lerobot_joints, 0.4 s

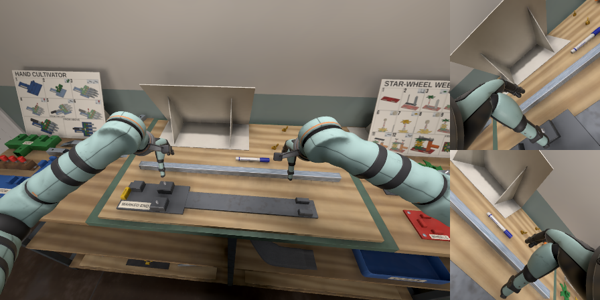R joints 62 50 -48 115 79 -110 102, 512 -143 149, -1 -1 -100, 100 0 -1, 81, tips 13 -10 103, 18 89 104, 3 90 105. L joints 43 55 -26 118 83 -110 92, 497 229 138, -8 -11 -99, -99 -9 9, 81, tips 13 10 103, 18 -89 104, 3 -90 105. Torso joints 263. Base. Head 5 38. Camera 136 8 554, 72 7 -69, 9 -100 -1
{"right_j1.pos": 61.9, "right_j2.pos": 50.3, "right_j3.pos": -47.5, "right_j4.pos": 115.5, "right_j5.pos": 78.8, "right_j6.pos": -110.2, "right_j7.pos": 101.7, "right_grip.pos": 100, "right_thumb_x.pos": 12.7, "right_thumb_y.pos": -10.5, "right_thumb_z.pos": 103.3, "right_index_x.pos": 17.8, "right_index_y.pos": 89.1, "right_index_z.pos": 104.2, "right_middle_x.pos": 3.4, "right_middle_y.pos": 89.7, "right_middle_z.pos": 105.2, "left_j1.pos": 43.1, "left_j2.pos": 54.8, "left_j3.pos": -25.7, "left_j4.pos": 117.5, "left_j5.pos": 83.3, "left_j6.pos": -110.4, "left_j7.pos": 92.0, "left_grip.pos": 100, "left_thumb_x.pos": 12.7, "left_thumb_y.pos": 10.4, "left_thumb_z.pos": 103.3, "left_index_x.pos": 17.8, "left_index_y.pos": -89.0, "left_index_z.pos": 104.3, "left_middle_x.pos": 3.5, "left_middle_y.pos": -89.5, "left_middle_z.pos": 105.3, "t1.pos": 262.6, "forward.pos": 0.0, "left.pos": 0.0, "turn_left.pos": 0.0, "pan.pos": 5.3, "tilt.pos": 37.6}

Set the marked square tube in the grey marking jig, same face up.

{"right_j1.pos": 61.9, "right_j2.pos": 50.3, "right_j3.pos": -47.6, "right_j4.pos": 115.5, "right_j5.pos": 78.8, "right_j6.pos": -110.2, "right_j7.pos": 101.7, "right_grip.pos": 100, "right_thumb_x.pos": 12.6, "right_thumb_y.pos": -10.3, "right_thumb_z.pos": 103.3, "right_index_x.pos": 17.8, "right_index_y.pos": 89.0, "right_index_z.pos": 104.3, "right_middle_x.pos": 3.4, "right_middle_y.pos": 89.6, "right_middle_z.pos": 105.3, "left_j1.pos": 54.9, "left_j2.pos": 48.8, "left_j3.pos": -39.0, "left_j4.pos": 116.6, "left_j5.pos": 77.7, "left_j6.pos": -113.6, "left_j7.pos": 98.2, "left_grip.pos": 100, "left_thumb_x.pos": 12.7, "left_thumb_y.pos": 10.3, "left_thumb_z.pos": 103.3, "left_index_x.pos": 17.8, "left_index_y.pos": -89.0, "left_index_z.pos": 104.3, "left_middle_x.pos": 3.5, "left_middle_y.pos": -89.5, "left_middle_z.pos": 105.3, "t1.pos": 262.9, "forward.pos": 0.0, "left.pos": 0.0, "turn_left.pos": 0.0, "pan.pos": 5.3, "tilt.pos": 37.5}
